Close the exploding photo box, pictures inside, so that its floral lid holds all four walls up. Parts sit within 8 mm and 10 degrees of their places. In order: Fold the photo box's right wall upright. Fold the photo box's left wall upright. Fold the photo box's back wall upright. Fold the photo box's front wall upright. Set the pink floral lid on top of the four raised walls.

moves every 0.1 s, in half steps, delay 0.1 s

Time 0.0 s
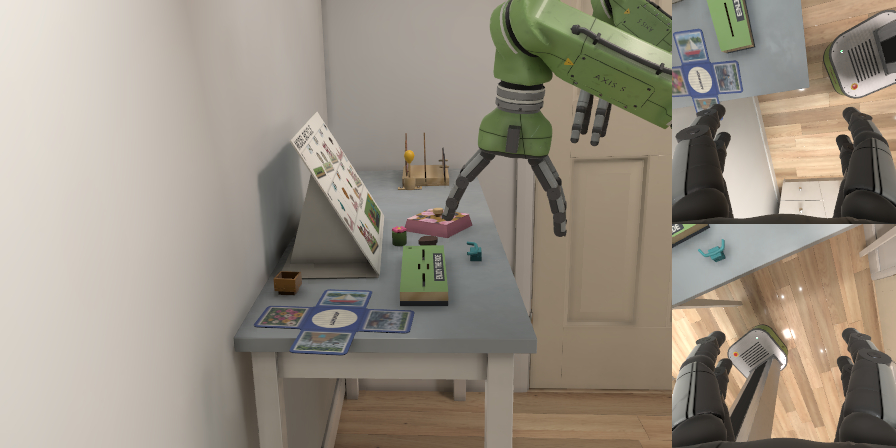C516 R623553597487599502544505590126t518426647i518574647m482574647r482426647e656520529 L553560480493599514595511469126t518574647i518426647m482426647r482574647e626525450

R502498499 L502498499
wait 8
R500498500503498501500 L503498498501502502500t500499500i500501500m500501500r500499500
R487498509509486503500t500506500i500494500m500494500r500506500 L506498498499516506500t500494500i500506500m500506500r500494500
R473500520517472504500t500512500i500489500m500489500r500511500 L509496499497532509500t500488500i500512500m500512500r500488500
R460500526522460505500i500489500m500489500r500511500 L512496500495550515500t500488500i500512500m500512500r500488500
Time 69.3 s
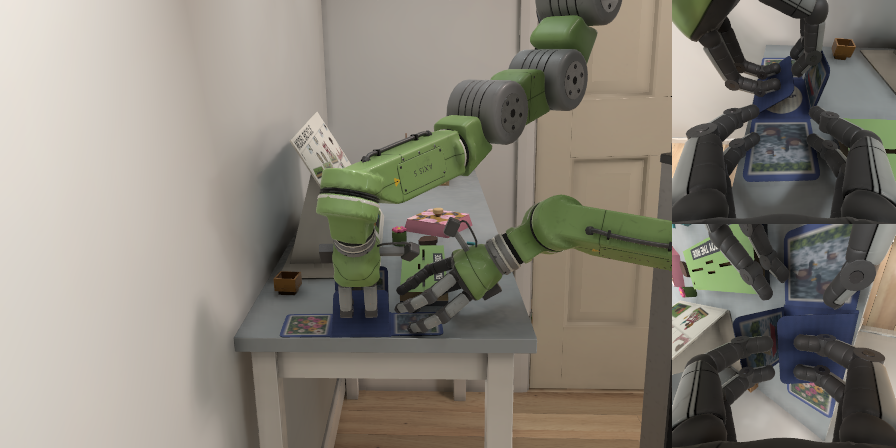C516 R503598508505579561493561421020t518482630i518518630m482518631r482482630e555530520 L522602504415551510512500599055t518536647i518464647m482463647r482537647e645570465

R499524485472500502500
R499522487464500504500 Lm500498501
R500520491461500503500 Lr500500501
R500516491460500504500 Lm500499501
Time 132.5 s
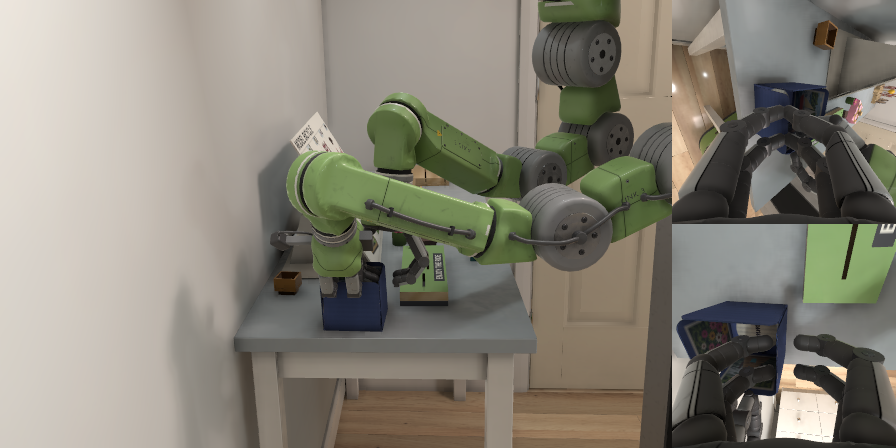C516 R513594510489599492599510489020t519482631i518518630m482518631r482482631e581562550 L497587497507574566510433574000t518505647i518494647m482496645r482507647e567560463

R496440502 L502502504i500521489m500517491r500479489
R498428501e481458487 L504502503t500485492i500522488m500518490r500477488
R500452500e485474492 L504502503t500483491i500523487m500519489r500476487e500506500
R500482500e491490495 Li500524486m500520488r500475486e498506501
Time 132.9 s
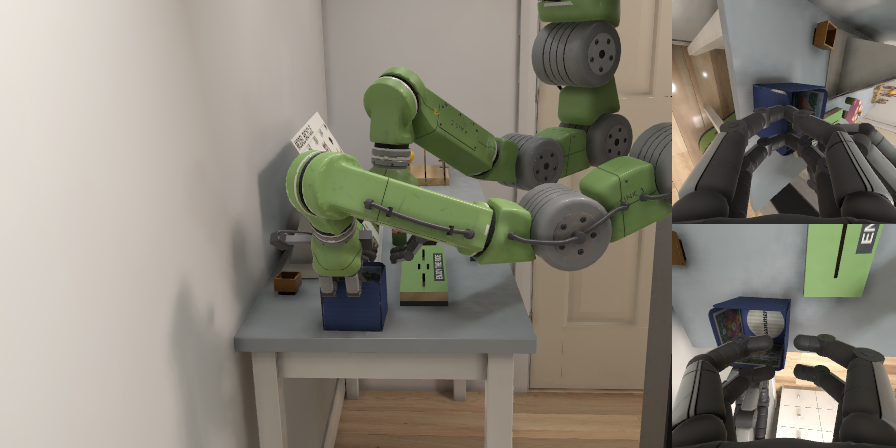C516 R512583510489599492599510489020t519482631i518518630m482518631r482482631e579555549 L497587497507575566510433574000t518505647i518494646m482496645r482506647e567559463

Re495496498 Li500524487m500520489
Lt500487494i500518491m500514493r500482491
Lt500489494i500516492m500512494r500483492
Lt500493497i500510496m500506498r500490496
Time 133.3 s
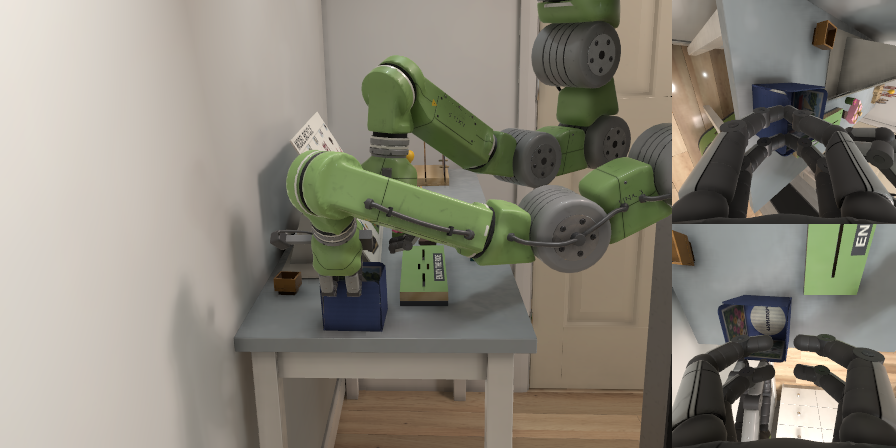C516 R512580510489599492599510489020t519482631i518518630m482518631r482482631e578554549 L497587497507574566510433574000t518504647i518494646m482496645r482506647e567560463

hold
L501502497i500511495m500507497r500488495
Lt500491496i500513494m500509496r500487494
L503502496t500490495m500510495r500486494
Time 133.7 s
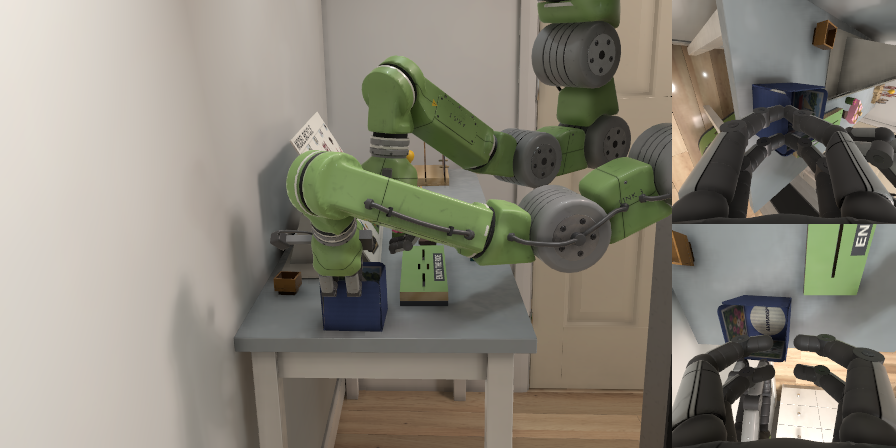C516 R512580510489599492599510489020t519482631i518518630m482518631r482482631e578554549 L497587497507575566510433574000t518505647i518494647m482495646r482507647e567560463

R504498498501500502500 L503500496t500489495i500515493m500511494r500485493
R508492498504502509500 L501498497t500488494i500516492m500512494r500484492
R513488499507502519500 L502496499i500517491m500513493r500482491
R517484499509500524500 L504490498t500487494i500518491m500515493r500481491
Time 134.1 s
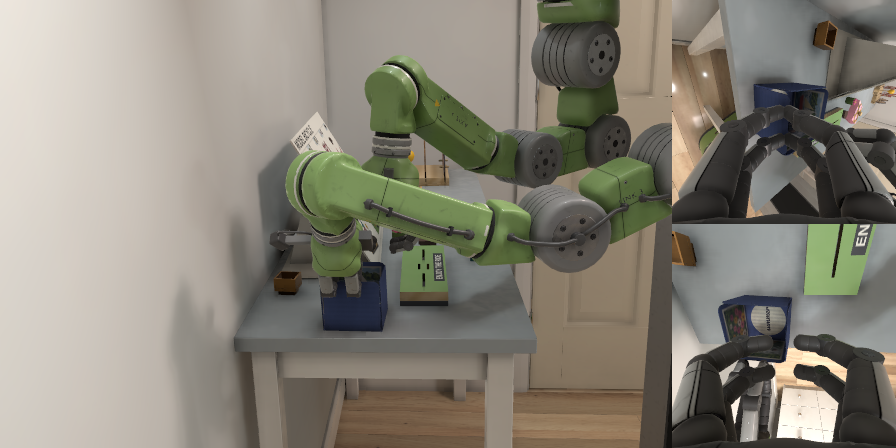C516 R512580510486599493598513488020t519482631i518518630m482518631r482482631e579554549 L496587497507574566510433574000t518505647i518494647m482496645r482507647e567560463

R519482498510500526500e526530499 L504482498t500486493i500519490m500516492r500480490e497494499
R519482498509502529500 L502472499i500521489m500517491r500479489
R519484498510502526500 L502460499t500485492m500518490r500479488
R514488498508500521500 L502444499t500484491i500523487m500520489r500477487
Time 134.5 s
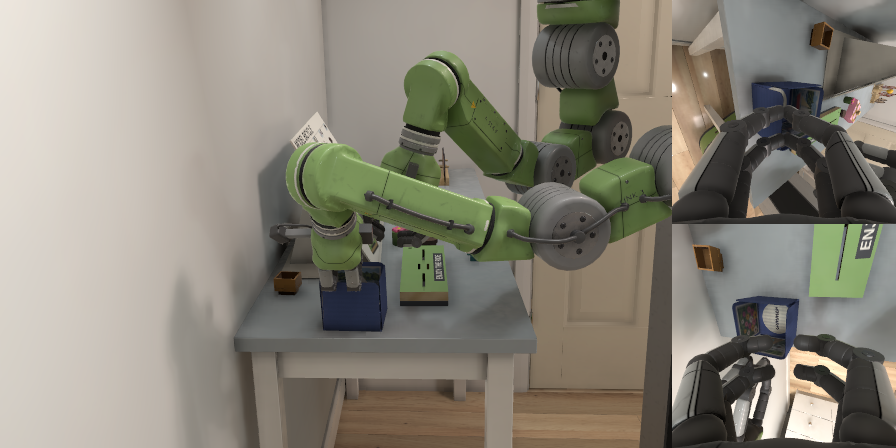C516 R515576509467594500594533489020t519482631i518518630m482518631r482482631e586561549 L497584496507575566510433574000t518505647i518494647m482495646r482506647e566559463

R511492499504500514500 L502440499t500483490i500524486m500521488r500476486
L501450497
R503498501501500502500 L502468499t500491495i500514493m500511494r500486493
L502484499t500498499i500504498m500501499r500496498
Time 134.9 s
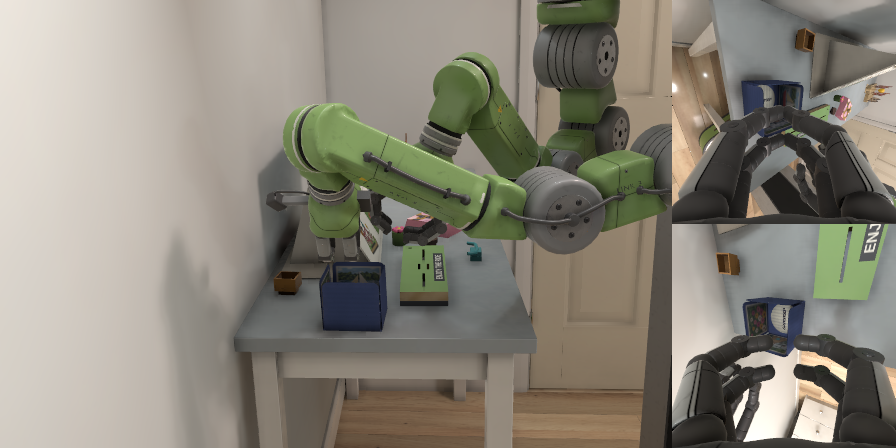C516 R517574509457590504589544490020t519482631i518518630m482518631r482482631e589563550 L496572496507575566510434574000t518504646i518494646m482495645r482506647e564553462

L502492499t500498498
Lt500498498i500504498m500501499r500497498
Li500504498
hold
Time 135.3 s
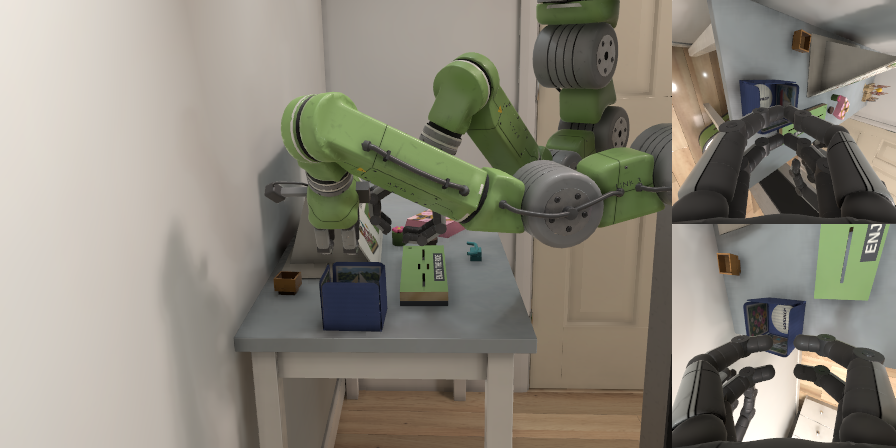C516 R517574509456590504589544490020t519482631i518518630m482518631r482482631e590563550 L496570496507575566510433574000t518506646i518494646m482493646r482506646e564551462

hold
B499501498
B496504489
L504498500 B491510474
B485516458
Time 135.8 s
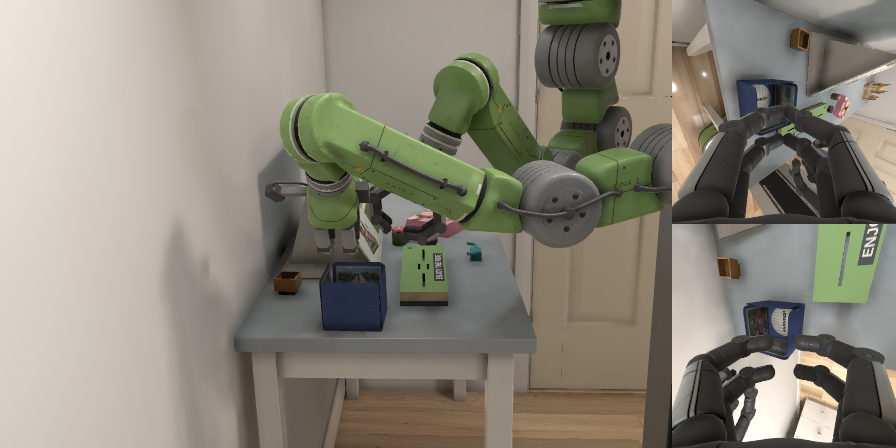C516 R518575511457590505589544488020t519482631i518518630m482518631r482482631e591563550 L497571499508575566512433574000t518506646i518494646m482493646r482506646e564552463

Lm500503499r500496498 B480520445
B478523437
B477526433
Lt500498498 B477526433
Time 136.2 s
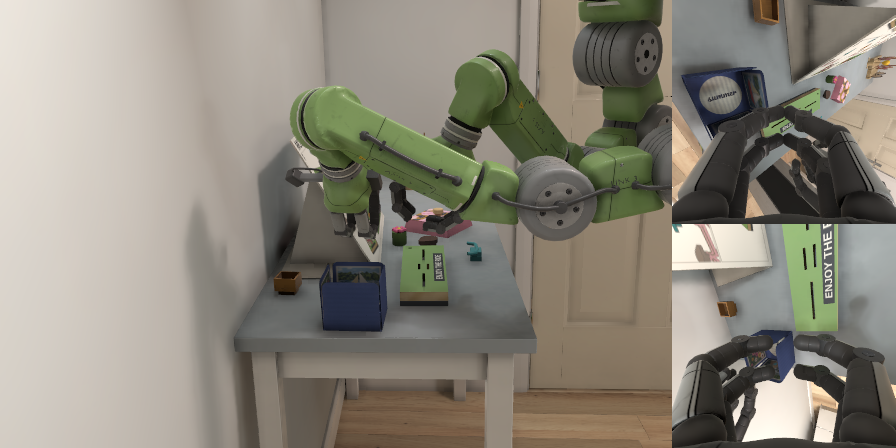C516 R529574526458590512586544473020t519482631i518518630m482518631r482482631e606563552 L506570517519575564525434571000t518506646i518494646m482493646r482506646e565552469

Li500503498 B479523438
B482520447
Lt500497499i500503499 B486515460
B491509474
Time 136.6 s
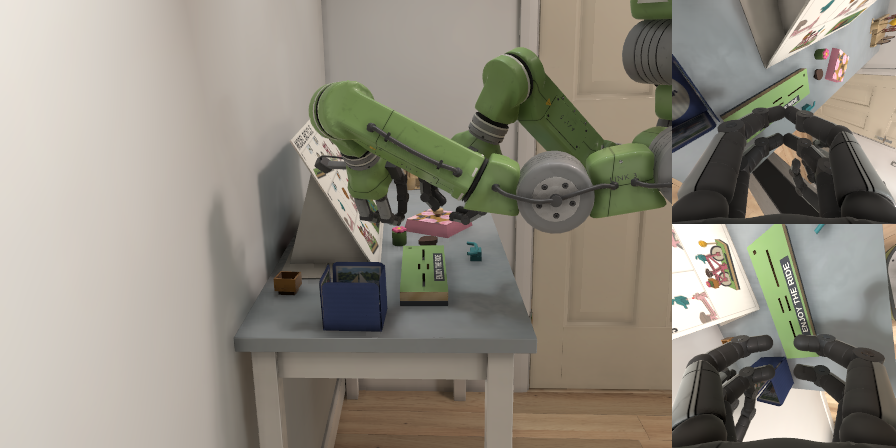C516 R542574538461590520580544458020t519482631i518518630m482518631r482482631e623563550 L518570533531575559537433565000t518507645i518494646m482493646r482506646e568551477

hold
hold
B500500500
Rt500497502i500503503m500503502r500497502
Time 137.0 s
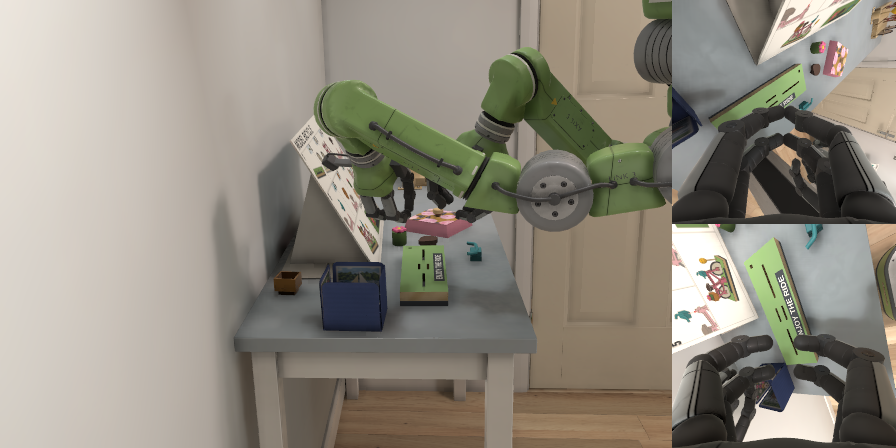C516 R544574540462590521578544456020t519482631i518518630m482518631r482482631e627563549 L520571536532575558538433564000t518507646i518494646m482493646r482506646e569551478

Rt500485511i500516512m500516512r500485512
Rt500468516i500536517m500536517r500464517
Rt500456514i500547514m500547514r500453514
Rt500460506i500541505m500541505r500459505
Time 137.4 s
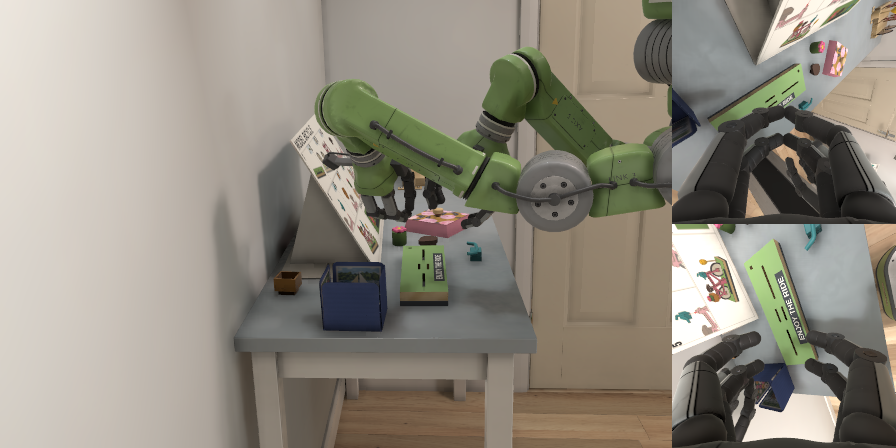C516 R545574540461590521578544456064t519460645i518540646m482541646r482460646e628563549 L521570536532575558539434564000t518507646i518494646m482493646r482506646e569552479

Rt500474499i500525498m500525498r500475498
Ri500511498
Ri500504499r500496499
hold
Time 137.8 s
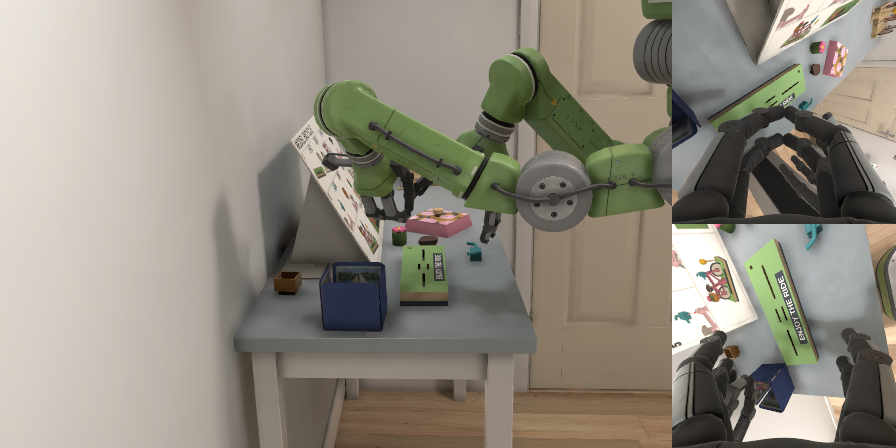C516 R545574540462590521578544456126t519427647i518574647m482573647r482427647e628563549 L521570536532575558539433564000t518507646i518494646m482493646r482506646e569552478

R503498500t500503500i500498500m500498500r500502500 L504498498
R502490515503496500500t500513500i500492500m500492500r500509500 L509496481497490503500t500502500i500498500m500498500r500502500
R502480537504494498500t500513500i500488500m500487500r500512500 L516492461493478505500t500514501i500486501m500487501r500514501
R505470558508490497500t500510500i500489500m500488500r500511500e492498509 L523488443491470508500t500523501i500476501m500478501r500523501
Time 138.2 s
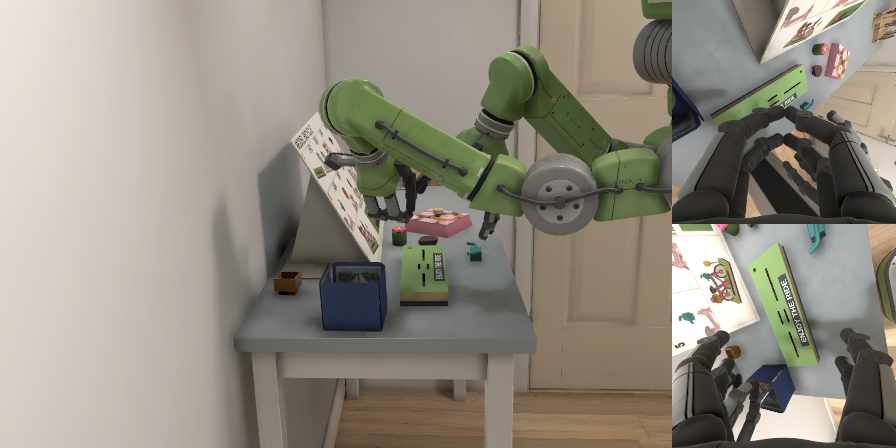C516 R545573543461590521579544458119t519434647i518569647m482569647r482432647e628563549 L521570533528576559536435567000t518508646i518493646m482492646r482507646e571552477

R508460576511486496500t500506500i500489500m500488500r500511500 L528486432489464509500t500522500i500477501m500478501r500522500
R507456589512482495500t500504500i500489500m500488500r500511500 L531486426486460509500t500513500i500485500m500486500
R506456593512482495500t500504500i500489500m500488500r500511500e486488519 L531486426486460509500t500504500i500494500
R506460593515480495500t500505500i500489500m500488500r500511500 L529486427486460509500r500502500
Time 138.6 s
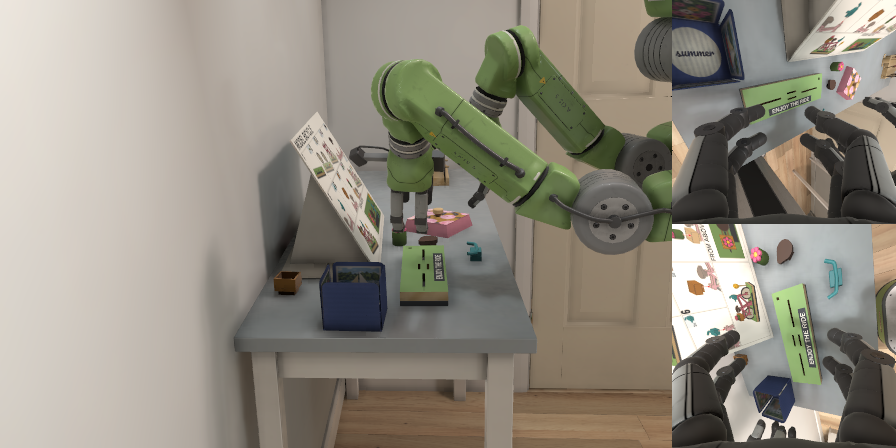C516 R546565560462589523585544471096t519443647i518555647m482553647r482445647e628560553 L527567518506582557519443580045t518531647i518470647m482471647r482529647e584557470

R504468595521474492500t500507500i500489500m500488500r500511500e483494519 L527488427485460508500t500499500i500501500
R505478597525468490500t500508500i500489500m500488500r500511500e482502524 L528486426485460508500m500501500
R503486599526464488500t500508500i500489500m500488500r500511500e483506525 L529486427486458509500r500499500
R506496599528464487500t500508500i500489500m500488500r500512500 L529488427486458509500t500499500
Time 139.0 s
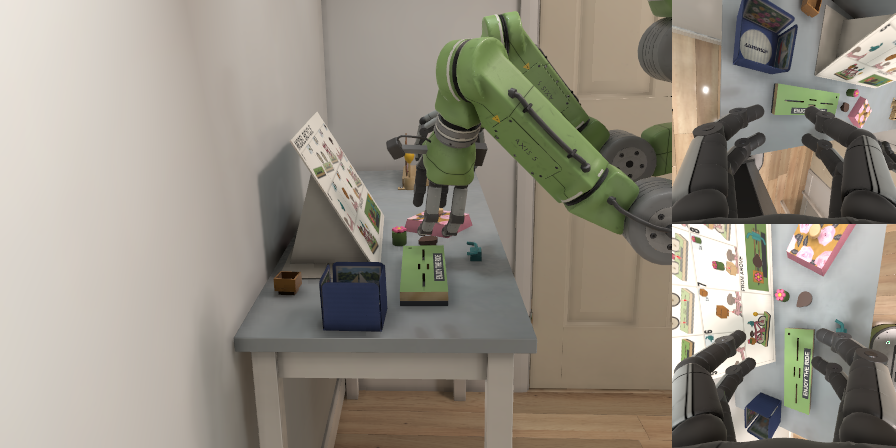C516 R547559582462588529591540496075t519451647i518542647m482540647r482458647e624559557 L532564502483587547497452588044t518530647i518470647m482470646r482530647e599560464

R508506600528466487500t500509500i500488500m500495500r500512500 L528488426486460509500i500501499
R506514599528466487500t500509500i500495500m500495500r500505500 L527488427485460508500t500499500
R505524597526466486500t500511500i500495500m500497500r500505500 L527488427485458508500
R504534595526466486500t500501499i500497499r500503499 L527488427485458511500
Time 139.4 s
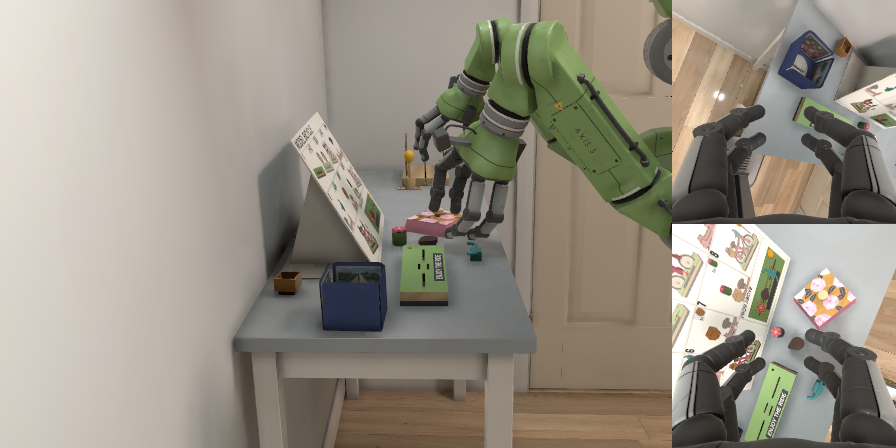C516 R548561604463586535592528527054t519462647i518532647m482532647r482469647e622561563 L537562486464588530472459587042t518529647i518471646m482471646r482530647e611562461

R504540592526468486500t500509498i500482496m500484496r500517496 L527490427485458511500
R504544589525468484500t500503500i500498500m500499500r500501500 L524492436488464508500
R504548586523470486500t500504501 L520492451490472505500
R503542572519476487500t500503500i500501500m500500501r500499500 L512496468493482502500
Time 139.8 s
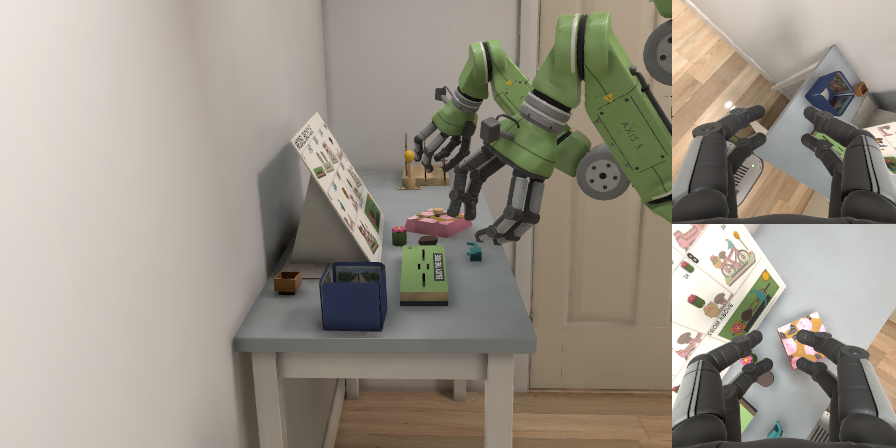C516 R549570625464584541584510553038t519469646i518523646m482523645r482477646e622566569 L542559471452587510451463579042t518529647i518471646m482471646r482530647e621564459

R502530549514482491500t500502500i500504500m500504500r500496500 L505498486496492502500
R500516527510488495500m500502500
R502506510
hold
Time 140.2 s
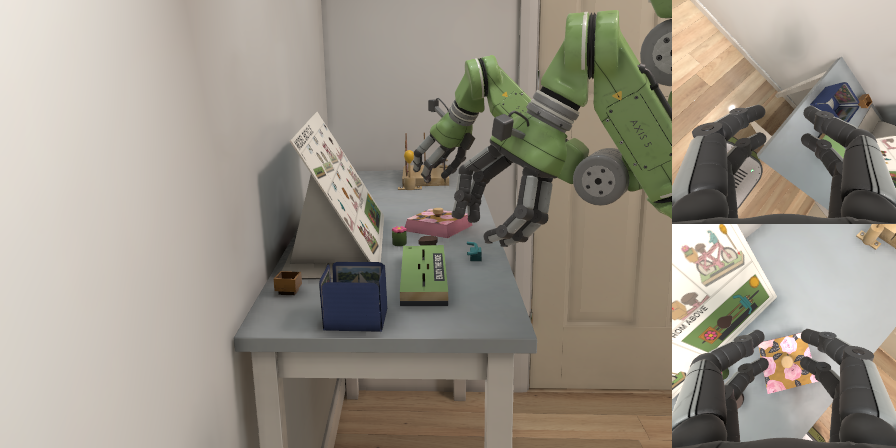C516 R549576635464582544578500563041t519471646i518528646m482528646r482472646e623570572 L543559468450587505447465577042t518529647i518471646m482471646r482530647e623564459

hold
hold
hold
R503524500
R504552501
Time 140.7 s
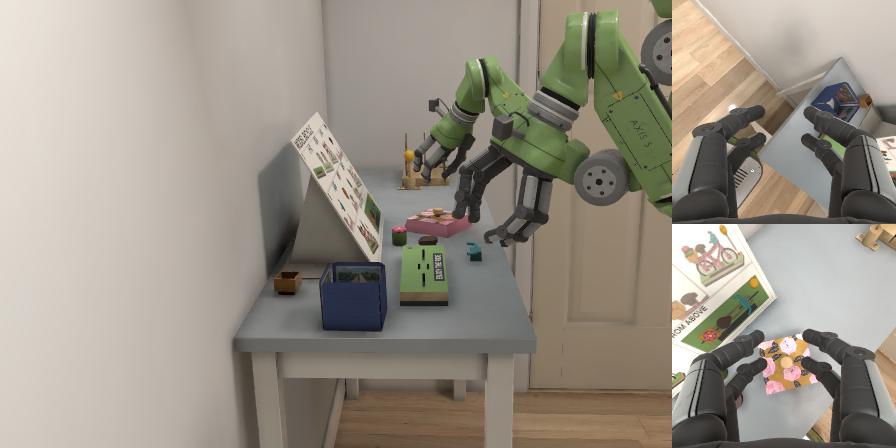C516 R549576635464582545578500563042t519471646i518529646m482528646r482471646e623570572 L543559468450587505447465577042t518529647i518471646m482471646r482530647e623564459

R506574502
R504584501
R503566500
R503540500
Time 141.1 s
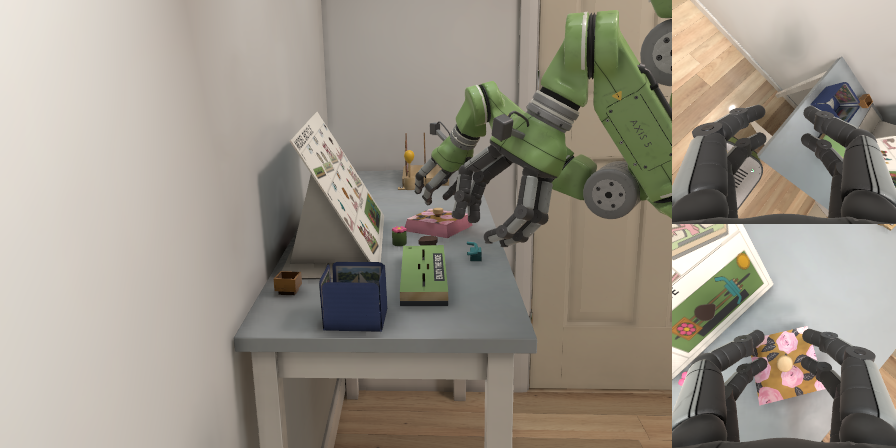C516 R550591635464582544578500563042t519471646i518529646m482528646r482471646e627577569 L543559468450587505447465577042t518529647i518471646m482471646r482530647e623564459

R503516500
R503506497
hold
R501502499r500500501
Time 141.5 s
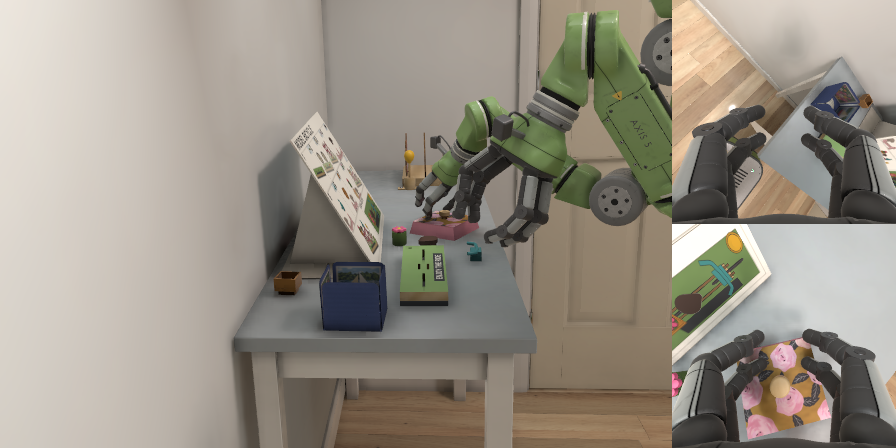C516 R550596635464582545578500563042t519471646i518529646m482528646r482471646e629579568 L543559468450587505447465577042t518529647i518471646m482471646r482530647e623564459

Rm500501501
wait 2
R504498498
R507494493r500499500
R513494479m500501500
R517496469
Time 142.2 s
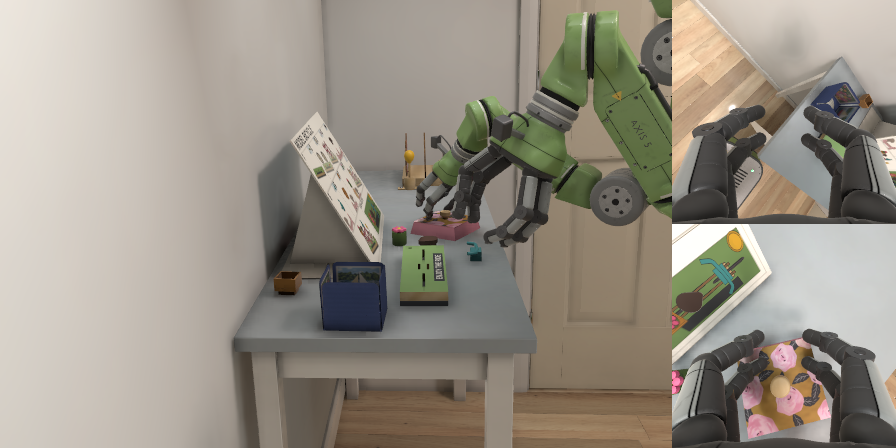C516 R551596635464582544578500563042t519471646i518529646m482529647r482471647e629579567 L543559468450587505447465577042t518529647i518471646m482471646r482530647e623564459

R514500475
R508504488
R503504497 L501500499
R501504499m500499500
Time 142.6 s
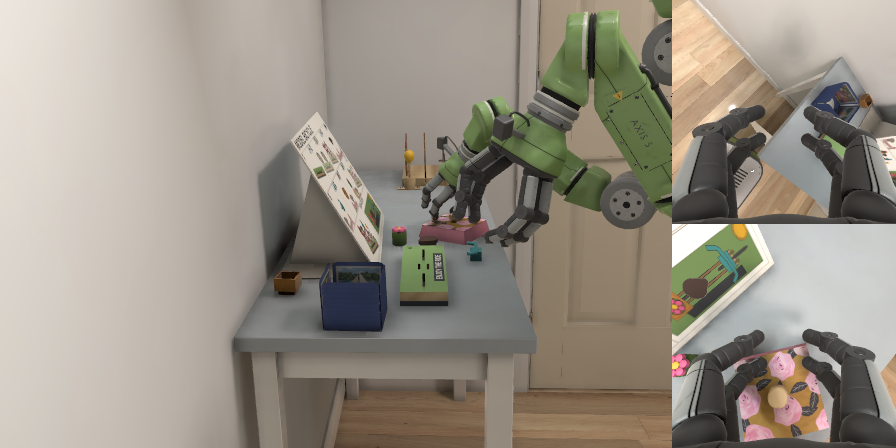C516 R553596630464582545578500563042t519471646i518529646m482530647r482471647e633580564 L543559468450587505447465577042t518529647i518471646m482471646r482530647e623564459

hold
hold
R501496499
R501490499
R503484500
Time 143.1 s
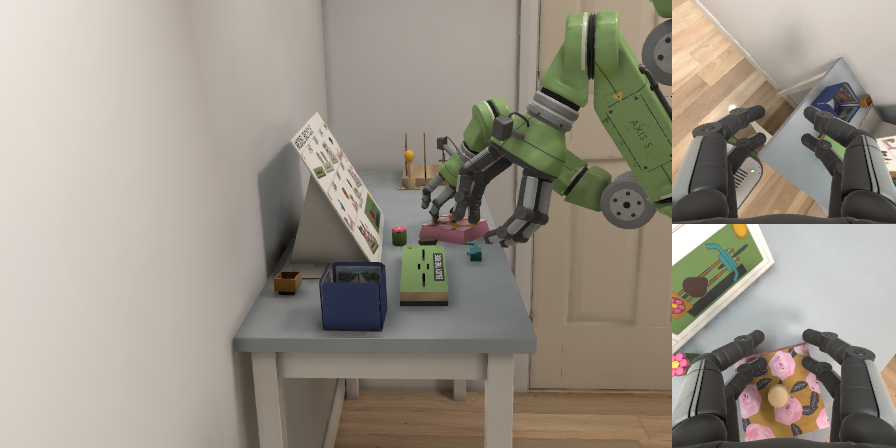C516 R553596630464582545578500563042t519471646i518529646m482529647r482471647e633579564 L543559468450587505447465577042t518529647i518471646m482471646r482530647e623564459

R503482500
R501486499
R501492499
hold
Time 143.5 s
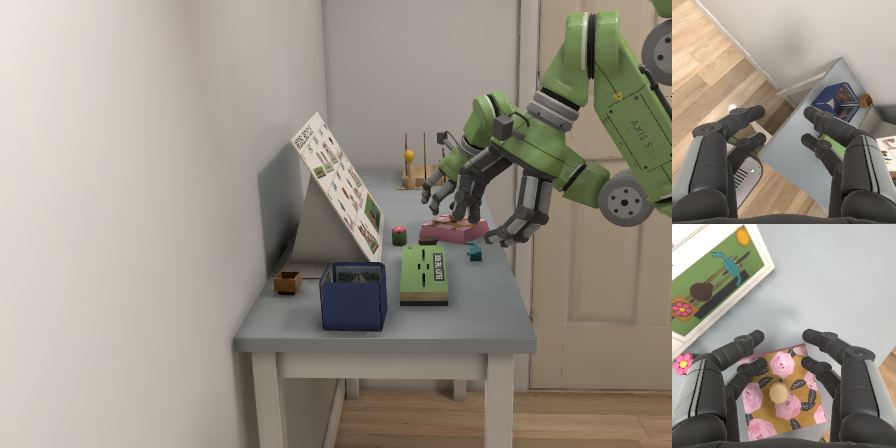C516 R553593630464582545578500563042t519471646i518529646m482529647r482471647e632578565 L543559468450587505447465577042t518529647i518471646m482471646r482530647e623564459

hold
R505498491
R512498481
R519502466
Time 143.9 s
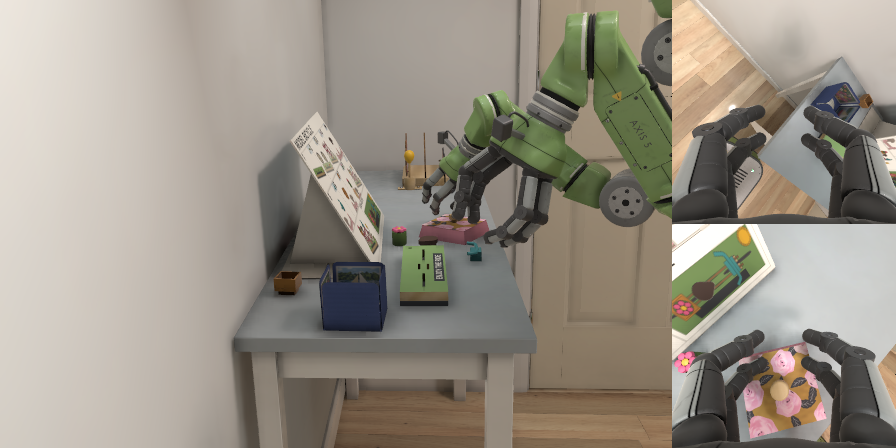C516 R554593628464582545578500563042t519471646i518529646m482529647r482471647e632578565 L543559468450587505447465577042t518529647i518471646m482471646r482530647e623564459

R523504456
R517508469
R506510490
R501510501
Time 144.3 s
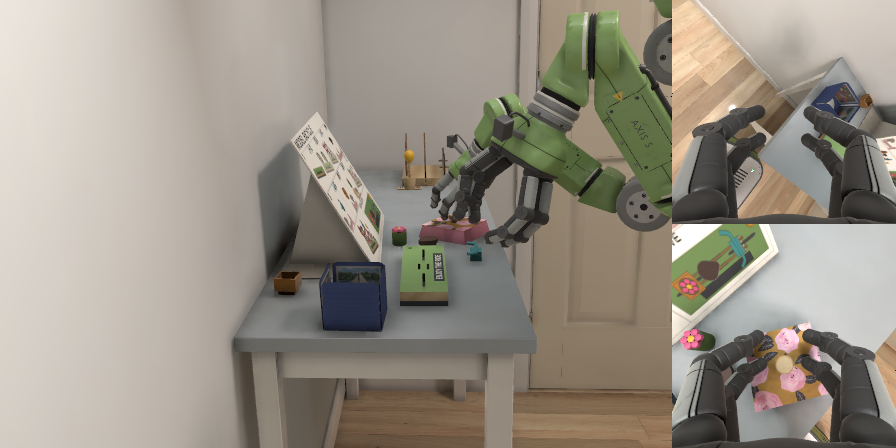C516 R557594621464582545578500563042t519471646i518529646m482529647r482471647e638580560 L543559468450587505447465577042t518529647i518471646m482471646r482530647e623564459

hold
hold
hold
R503498497t500502500i500498500m500497500r500503500
Rt500508500i500492500m500491500r500508500
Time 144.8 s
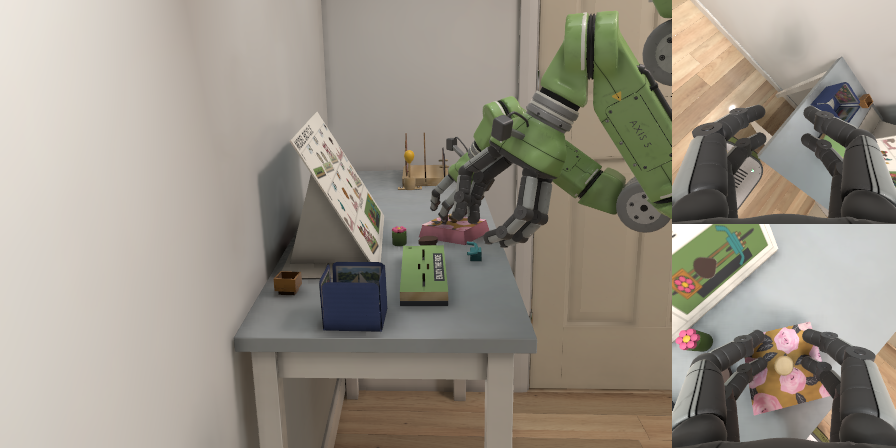C516 R557595622464582545578500563042t519471646i518529646m482529647r482471647e638580560 L543559468450587505447465577042t518529647i518471646m482471646r482530647e623564459

Rt500511500i500489500m500488500r500512500
Rt500511500i500489500m500489500r500512500
Rt500504500i500496500m500494500r500505500
Rt500504501i500496501m500496500r500504500
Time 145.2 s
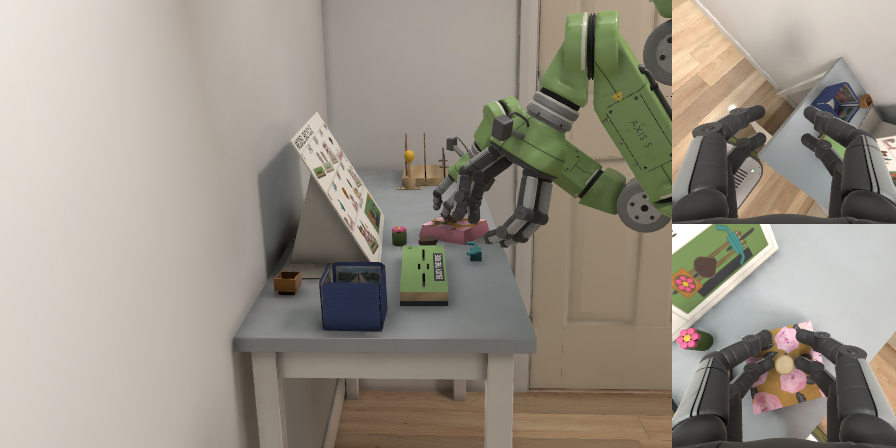C516 R557595622464582545578500563023t519481646i518520646m482519647r482481647e638580560 L543559468450587505447465577042t518529647i518471646m482471646r482530647e623564459

Rt500501499i500498499m500495498r500504498
Rt500506498i500491497m500489496r500511496
Rt500509496i500485494m500482493r500518493
R501500501t500510496i500484493m500480491r500520492
Rm500480491r500520492
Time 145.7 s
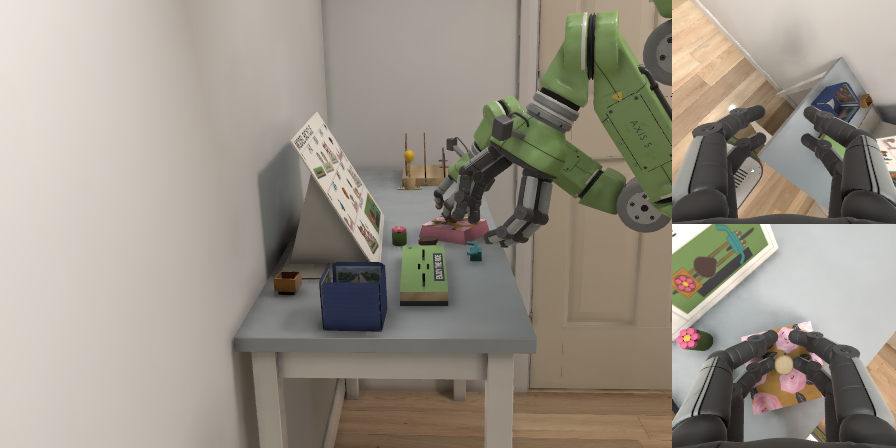C516 R557595622464582545578500563007t519488645i518510644m482517647r482483646e638580560 L543559468450587505447465577042t518529647i518471646m482471646r482530647e623564459

R501500499i500496498m500481492r500519492
Rt500497501i500505502m500490496r500510496
Rt500493503i500510504m500495499r500505499
R503502500
Rt500499500i500501500m500489496r500511496
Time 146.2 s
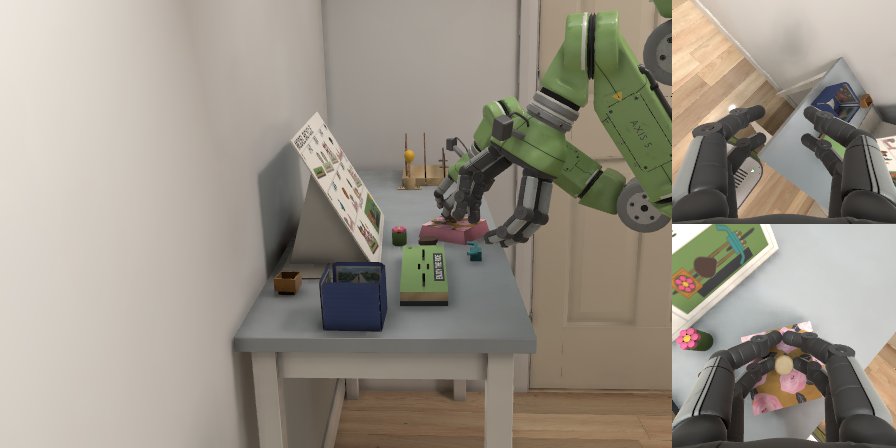C516 R557595622464582545578500563003t519489644i518508643m482517647r482483646e638580560 L543559468450587505447465577042t518529647i518471646m482471646r482530647e623564459

Rt500507497i500490496m500482493r500518493
Rt500510495i500487494m500480491r500521491
Rt500507497m500480491
R503498500t500503499i500495498m500481492r500519492
